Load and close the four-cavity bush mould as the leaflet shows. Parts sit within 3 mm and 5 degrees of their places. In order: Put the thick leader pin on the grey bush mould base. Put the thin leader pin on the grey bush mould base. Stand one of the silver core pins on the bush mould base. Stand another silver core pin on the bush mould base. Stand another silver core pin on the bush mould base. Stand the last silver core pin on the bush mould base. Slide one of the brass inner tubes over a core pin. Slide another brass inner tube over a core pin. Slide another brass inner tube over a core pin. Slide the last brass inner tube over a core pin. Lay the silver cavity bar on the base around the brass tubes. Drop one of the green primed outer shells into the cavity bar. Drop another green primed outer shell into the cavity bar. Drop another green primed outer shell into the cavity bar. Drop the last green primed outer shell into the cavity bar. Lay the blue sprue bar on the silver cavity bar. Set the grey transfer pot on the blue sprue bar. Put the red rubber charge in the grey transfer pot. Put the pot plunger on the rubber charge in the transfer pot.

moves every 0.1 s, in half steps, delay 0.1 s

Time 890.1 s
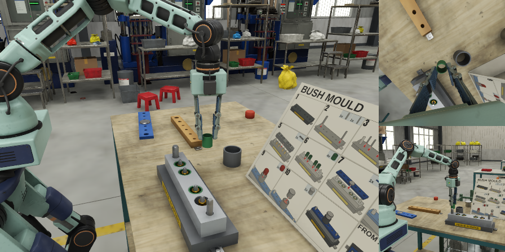C522 R512578427500600500600500505030e435482462

R489482391
R487482390
R488482392e516500452
R489482389
R489482389
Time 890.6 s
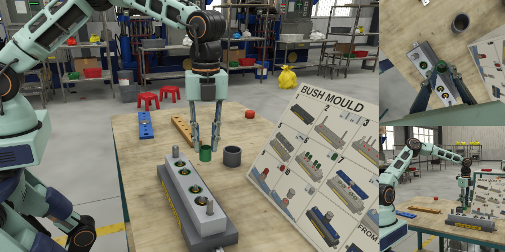C522 R508573398500600500600500505030e439480447

R487482390
R488484392
R491488399
R492498421
R494506446
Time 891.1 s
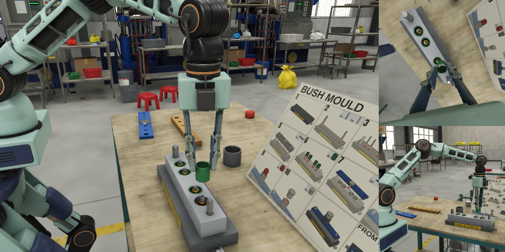C522 R505570371500600501600500505030e443483431

R497510473497500499500
R500508489
hold
R500502500
hold
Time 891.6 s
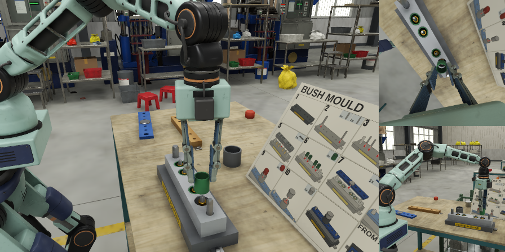C522 R504572367500600500600500505030e444484429

hold
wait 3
R501516497503500501500
R502532495e514520492
R502536495e514520496
R500532500e509512500
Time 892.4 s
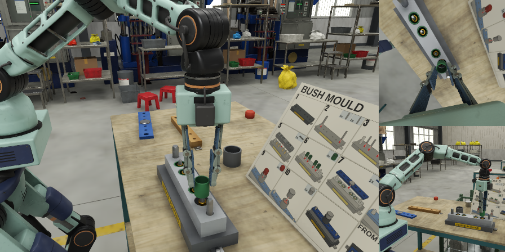C522 R505576366500600501600500505030e446487428

R500532500e509512500
R500534500
R500526500
R500514500
hold
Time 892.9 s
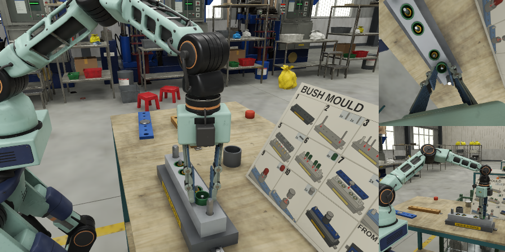C522 R505584366500600501600500505030e447490428

hold
hold
R500500500500500500511
hold
hold
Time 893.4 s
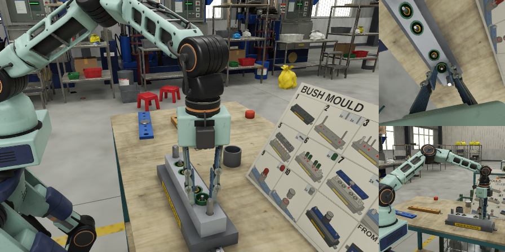C522 R505585366500600501600500505037e448490428

hold
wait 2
R498488505
R494478516500500500536
R484478544500498500500
R475486572
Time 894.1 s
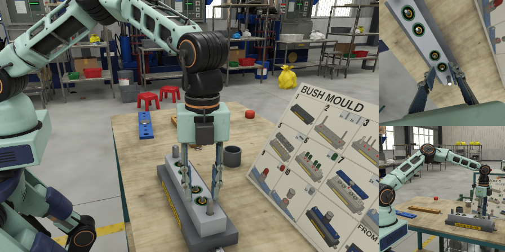C522 R504582369500600501600500505044e445486431

R468494592500498500500
R463500601501498502500e460460572
R462502604501498502500e457464571
R461504606501496502500e454466568
R461504606
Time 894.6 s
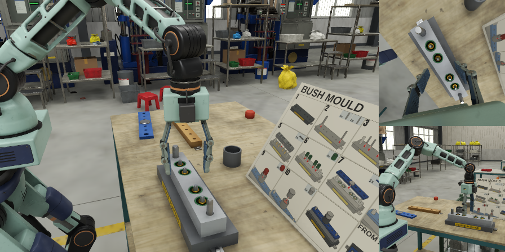C522 R495581395500600501600500507078e434475450

R462504602501498502500
R463502606501498502500
R462502604500498500500
R463502606500498500500e443480549
R462504604501496502500e446486546
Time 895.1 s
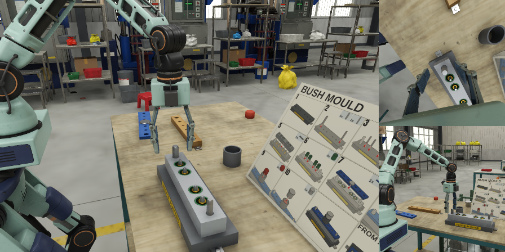C522 R485582423501600500600499510078e418467464

R463504606
R462502604501498502500
R462502604501498502500
R461504606
R463504606502496499500
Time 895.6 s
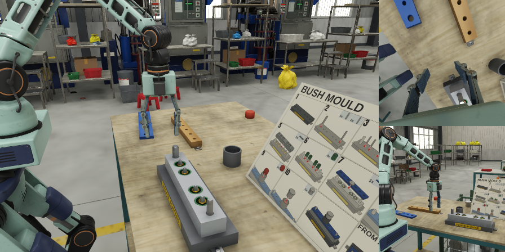C522 R475582451500600500599500512078e403464474

R462504604e451500532
R462502604501496502500
R461502606
R461504606
R461504606502498499500
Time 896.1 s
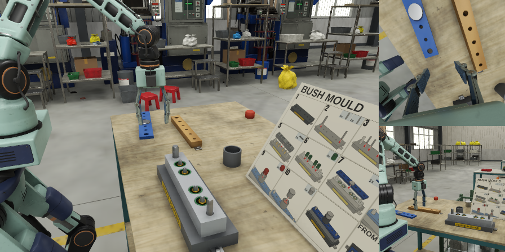C522 R465583480500600500599500515078e391465482

R462502604502496499500
R463502606
R465506598501498502500e470522535
R468510591501498502500
R474514570
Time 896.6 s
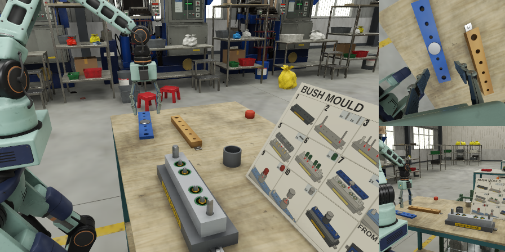C522 R455584507500600500599500517078e382470491

R482516549502498499500
R491514524
R498510510
R501506502
hold
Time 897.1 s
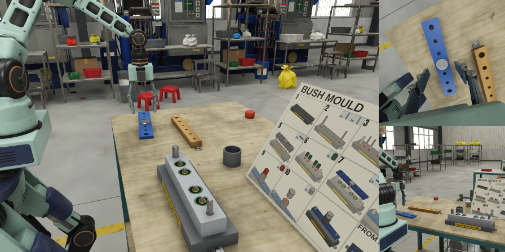C522 R452588517500600500598500518078e380472494

hold
hold
hold
R499514498
R499528498
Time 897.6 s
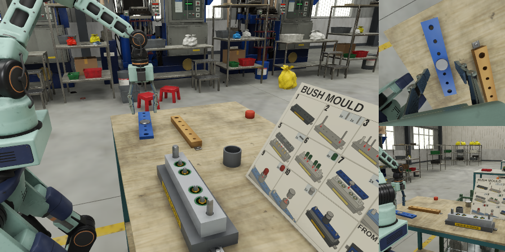C522 R452589516500600501598500518078e381472494

R501542497
R501548497
R498542496
R499530498
R499516498
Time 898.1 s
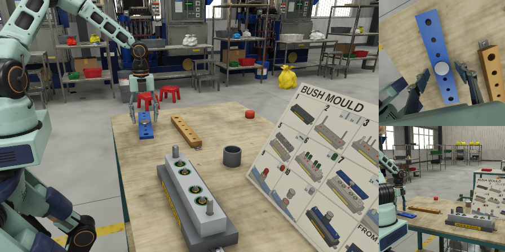C522 R452600516500600500598500518078e384476498

hold
hold
R500500500498500501462
hold
R501500502500500500500
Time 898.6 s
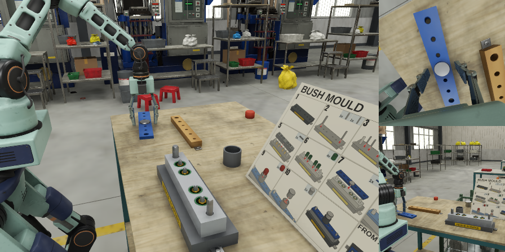C522 R452600516500600500598501518072e384477498

hold
hold
hold
hold
hold
R501486497500498500500
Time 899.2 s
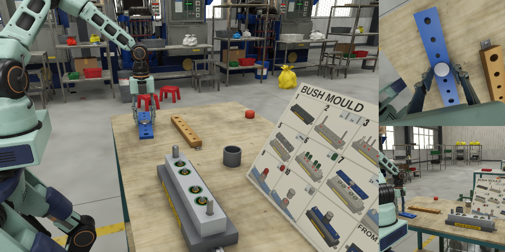C522 R452600516500600500598500518053e384477498

R504470489500492500500
R517458469499476498500
R526454445502460499500e516464462
R534452428502452499500
R536456423500448500500
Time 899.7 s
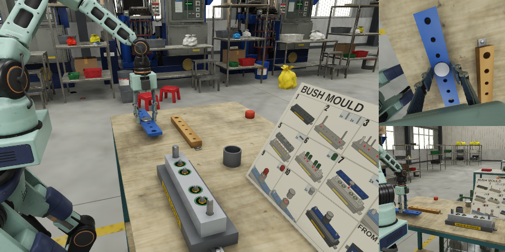C522 R457593505500600500589500545053e388470490

R536462423499444498500
R535468421499442498500
R535468421500444500500
R535468421500446500500
R535468421499444498500
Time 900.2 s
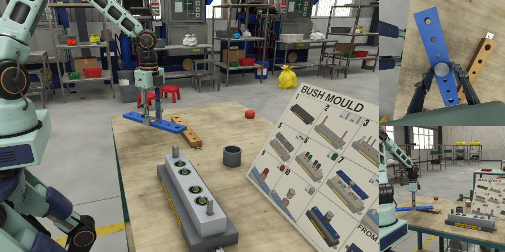C522 R466586484500600500553500585053e397462476

R535466421499444498500
R534468424498446501500
R537468420497444499500
R536468419499442498500
R537466420501442497500e523496462
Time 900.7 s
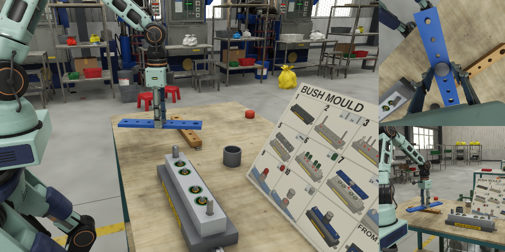C522 R476580463500600500500500600053e404459463

R535466421499444498500e522498466
R535468419497444499500e523498464
R534468422499446498500
R534468422499444498500
R536466423499444498500
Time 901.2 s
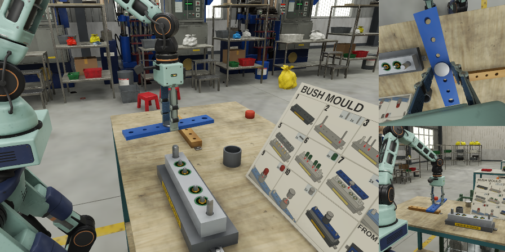C522 R485573441500600501448500586053e410458453

R535466419497444499500
R534468422497446499500
R535468421497442499500
R534468422499444498500
R535468419499444498500
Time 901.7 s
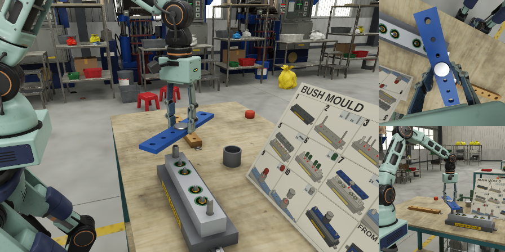C522 R495567420500600500411500545053e418460442

R535466421499444498500
R535470421497442499500
R535476421497442499500
R534486422497444499500
R530506430499450498500e539532463
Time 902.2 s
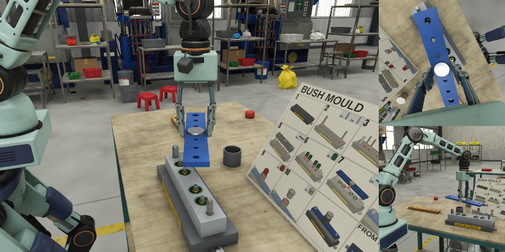C522 R505563399500600500400500492053e427466430

R526524440499458498500
R517534464497474499500
R508530483497488499500
R501518497
R498504501499500498500
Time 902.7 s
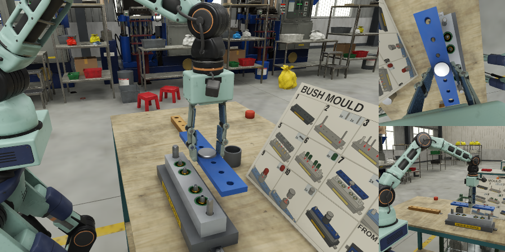C522 R509573390499600500405499470053e434473425

hold
hold
hold
hold
R498490501500498500500
hold
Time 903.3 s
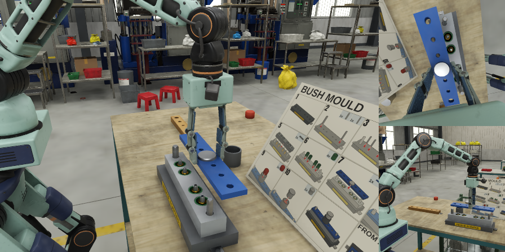C522 R509573390500600500405500470053e433472425

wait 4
R498488501
hold
R496488502
hold
hold
R482490495
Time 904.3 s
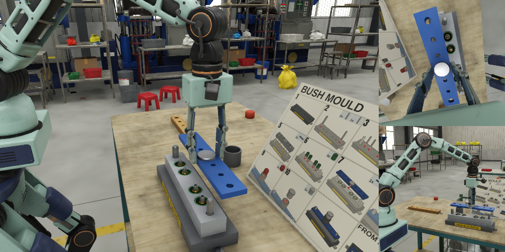C522 R508573390500600500405500469053e433472425

R465492489
R450494485500498500500
R450496485
R466504491500500500500
R485510496
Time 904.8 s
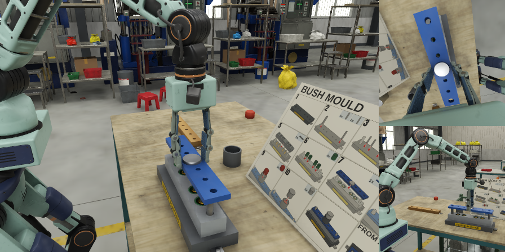C522 R498575387500600500405500468053e427467424

R496518500
R500522500
R498522501
R498516501
R498508501
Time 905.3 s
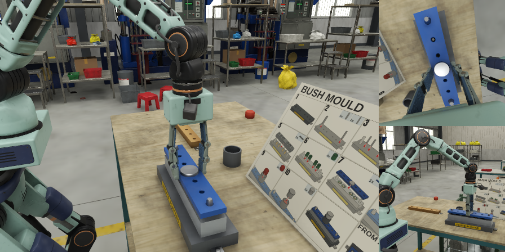C522 R498583387500600500405500469053e430469423

R498500501
hold
R498492501
hold
R498490501
R498498501500500500514
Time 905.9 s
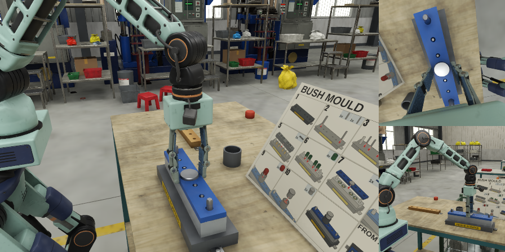C522 R498584387500600500405500469053e430470423

hold
hold
hold
hold
hold
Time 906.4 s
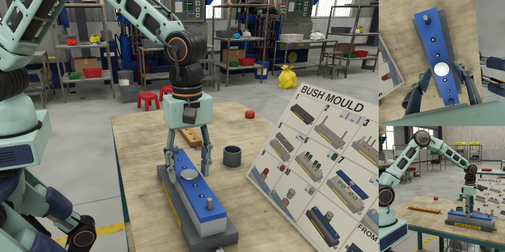C522 R498584387500600500405500469067e430470423

hold
hold
R500502500
hold
R502502499
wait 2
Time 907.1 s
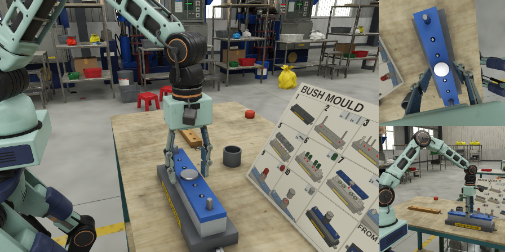C522 R498584387500600500405500469067e431470423

hold
R501482502
R502466505500500500512
R515464524
R531472545
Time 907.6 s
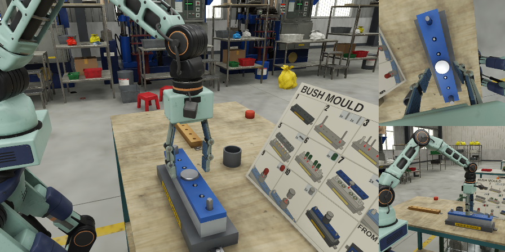C522 R499579389500600500405500469078e429469424

R549488568e519514533
R558506582e530524539
R563516588e534532538
R562518586e534536533
R561518589e534540533
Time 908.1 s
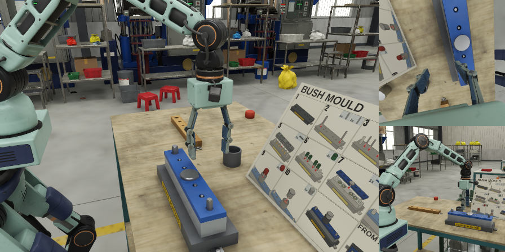C522 R514580409500600499405499469079e437475433

R562518591e535542535
R559518585e534546533
R554516574e532546528
R542512560e524540520
R528508540e515528513
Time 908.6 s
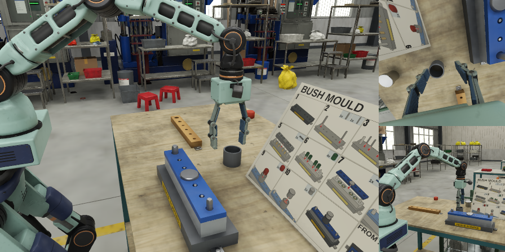C522 R529584431499600499405499469079e446488441

R517504523
R509502511
R503502503502500499500
hold
hold
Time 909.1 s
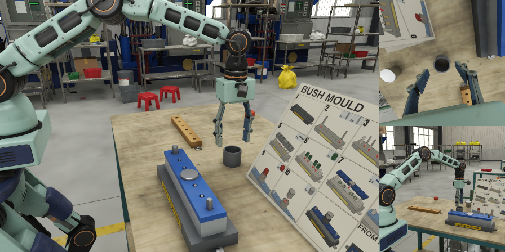C522 R532585434500600500405500469079e447491442

R500498500
hold
hold
hold
R499510498
R498522495
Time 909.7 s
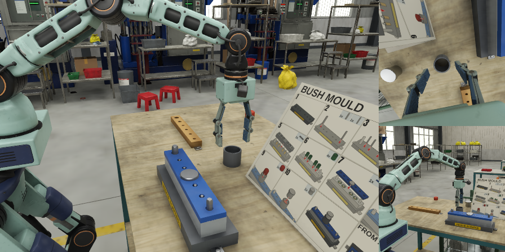C522 R532585434500600500405500469079e447490442

R498536495
R501540497
R501536502
R501526502
R500512500
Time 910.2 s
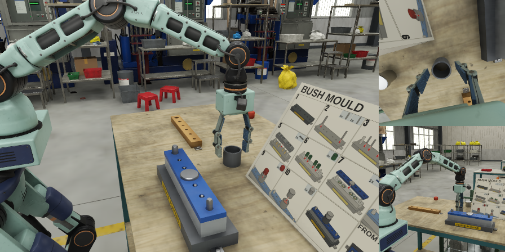C522 R531594433500600500405500469079e449494442

hold
hold
R500500500500500500466
hold
hold
hold
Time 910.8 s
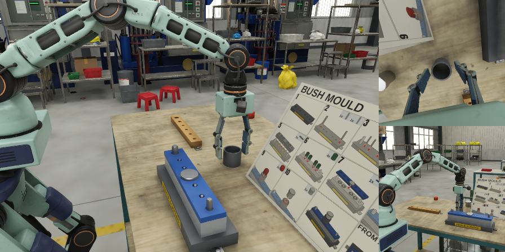C522 R531595433500600500405500469066e449494442

hold
hold
hold
hold
R497486499
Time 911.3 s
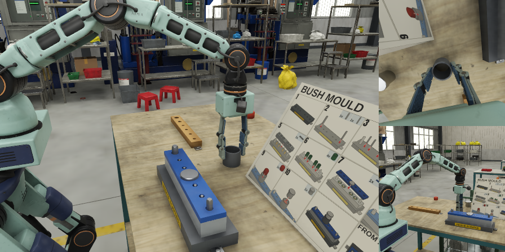C522 R531595433500600500405500469054e449494442

R495472493
R483458477
R469452455
R458450438
R452450429
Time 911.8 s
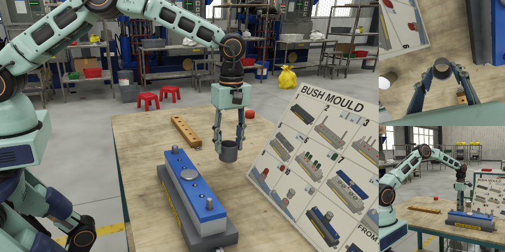C522 R525585424500600500405500469054e443484438

R448452427e463450479
R447454425
R448456427
R447454423
R445454424
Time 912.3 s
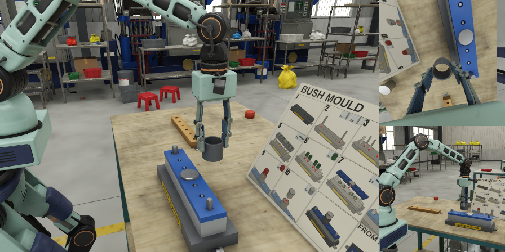C522 R511573405500600500405501469054e433471431

R446460426
R452474431
R458488438
R470506456
R482518475
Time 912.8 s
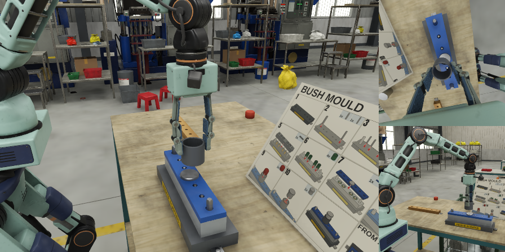C522 R499568388500600501405501469054e425465424

R494518492
R497510499
R500504500
hold
hold
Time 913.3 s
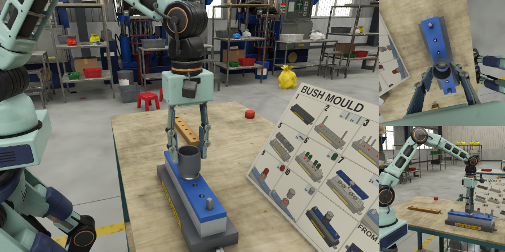C522 R498571386500600500405500469054e426466424

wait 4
R499506498
R499514498497500499500
R499518498
R500514500
R500510500
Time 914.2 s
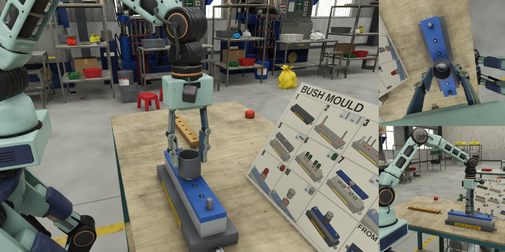C522 R498574386500600499405500469054e427467424

R500504500
R500500500
hold
hold
R500500500500500500515
hold
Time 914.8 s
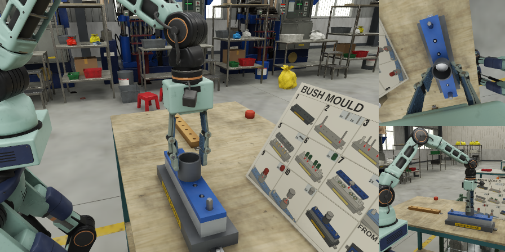C522 R498575386500600499405500469056e427467424

hold
hold
hold
hold
R500482500
R501462502
